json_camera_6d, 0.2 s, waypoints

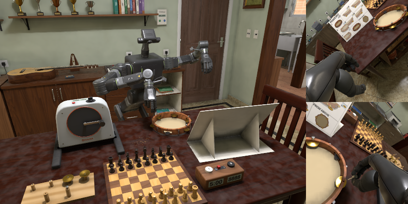R 0 51 1326, 2 92 38, 13 38 -92, 3, tips 15 37 124, 24 55 125, 6 54 125, -10 43 56, -22 42 51. L 412 -248 1718, 2 92 38, -11 -38 92, 52, tips 15 -14 124, 21 -80 126, 4 -80 125, -13 -81 122, -28 -83 109. Base. Camera 1450, -2 -92 -38
{"right": {"position": [0.000, 0.051, 1.326], "rotation": [0.991, -0.066, 0.116, 0.132, 0.378, -0.916], "gripper": 0.003, "thumb": [0.015, 0.037, 0.124], "index": [0.024, 0.055, 0.125], "middle": [0.006, 0.054, 0.125], "ring": [-0.010, 0.043, 0.056], "little": [-0.022, 0.042, 0.051]}, "left": {"position": [0.412, -0.248, 1.718], "rotation": [-0.994, 0.058, -0.095, -0.110, -0.376, 0.920], "gripper": 0.052, "thumb": [0.015, -0.014, 0.124], "index": [0.021, -0.080, 0.126], "middle": [0.004, -0.080, 0.125], "ring": [-0.013, -0.081, 0.122], "little": [-0.028, -0.083, 0.109]}, "base": [0.000, 0.000, 0.000]}

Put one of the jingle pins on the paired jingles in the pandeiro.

{"right": {"position": [0.000, 0.063, 1.331], "rotation": [0.992, -0.062, 0.108, 0.124, 0.379, -0.917], "gripper": 0.000, "thumb": [0.016, 0.043, 0.122], "index": [0.023, 0.049, 0.123], "middle": [0.006, 0.053, 0.124], "ring": [-0.010, 0.043, 0.056], "little": [-0.021, 0.041, 0.051]}, "left": {"position": [0.412, -0.248, 1.718], "rotation": [-0.994, 0.059, -0.094, -0.110, -0.376, 0.920], "gripper": 0.052, "thumb": [0.015, -0.013, 0.124], "index": [0.021, -0.080, 0.126], "middle": [0.004, -0.080, 0.125], "ring": [-0.013, -0.081, 0.122], "little": [-0.028, -0.083, 0.109]}, "base": [0.000, 0.000, 0.000]}
